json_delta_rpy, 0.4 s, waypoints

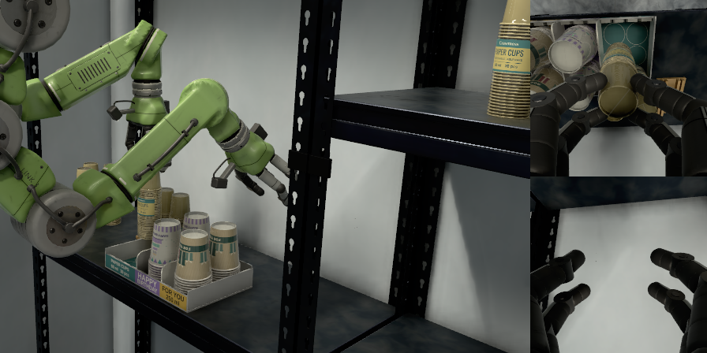R 567 -272 905, 71 -11 -69, 15 99 0, 60, tips 19 -38 147, 18 38 147, -18 38 147, -18 -38 147. L 480 2 908, 5 0 -100, 13 99 1, 20, tips 19 18 146, 18 -18 146, -18 -18 146, -18 17 146. Base. Camera -327 -954 1215, 76 60 -25, 63 -77 5

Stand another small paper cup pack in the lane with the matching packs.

{"right": {"position": {"x": -0.2, "y": 0.4, "z": 0.3}, "grip": 0.48, "thumb": {"thumb_x": 0.0, "thumb_y": -0.2, "thumb_z": 0.0}, "index": {"index_x": 0.0, "index_y": 0.3, "index_z": 0.0}, "middle": {"middle_x": 0.0, "middle_y": 0.3, "middle_z": 0.0}, "ring": {"ring_x": 0.0, "ring_y": 0.1, "ring_z": -0.1}}, "left": {"position": {"x": -1.2, "y": -7.2, "z": 0.8}, "rotation": {"roll": -0.3, "pitch": 0.2, "yaw": -0.2}, "grip": 0.04, "thumb": {"thumb_x": -0.1, "thumb_y": -3.2, "thumb_z": -1.1}, "index": {"index_x": 0.0, "index_y": 5.7, "index_z": -1.9}, "middle": {"middle_x": 0.0, "middle_y": 5.6, "middle_z": -1.9}, "ring": {"ring_x": 0.0, "ring_y": -5.9, "ring_z": -2.1}}, "base": {"forward": 0.1, "left": 0.1, "turn_left": 0.0}}
